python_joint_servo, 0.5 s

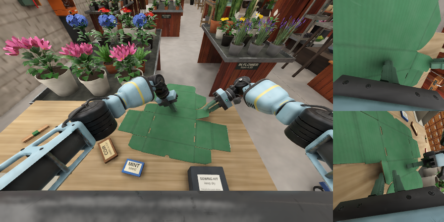R joints 96 33 -83 43 -47 86 4, 591 -225 46, -23 75 -62, 14 65 74, 22. L joints 97 -2 -77 35 -83 71 -162, 618 -49 17, -10 -50 -86, -17 -84 51, 0. Torso joints 415. Base. Head 0 50. Camera 186 1 518, 64 0 -76, 0 -100 0
right.servo_j([1.684, 0.574, -1.446, 0.759, -0.820, 1.504, 0.071])
right.gripper.move(0.022)
left.servo_j([1.694, -0.036, -1.338, 0.605, -1.440, 1.236, -2.832])
left.gripper.move(0.000)
torso.move(0.415)
base.move(0.000, 0.000, 0.000)
head.move(0.001, 0.871)

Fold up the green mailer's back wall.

right.servo_j([1.663, 0.525, -1.446, 0.714, -0.824, 1.479, 0.058])
right.gripper.move(0.020)
left.servo_j([1.690, -0.043, -1.339, 0.593, -1.441, 1.233, -2.837])
